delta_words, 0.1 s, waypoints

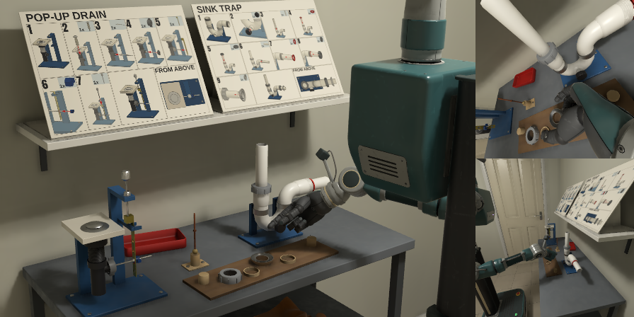R 103 650 1591, -79 38 -48, -29 47 84, 45, tips 15 5 124, 15 88 126, 6 43 74, -10 40 65, -21 39 59. Base. Camera 757, 0 29 96, 100 0 0

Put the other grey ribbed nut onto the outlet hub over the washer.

R left 55 down 8 near 69 tipaway 21 ccw 13 tipright 8t500500500i500500500m500500499r500500499l500500500 B500500500
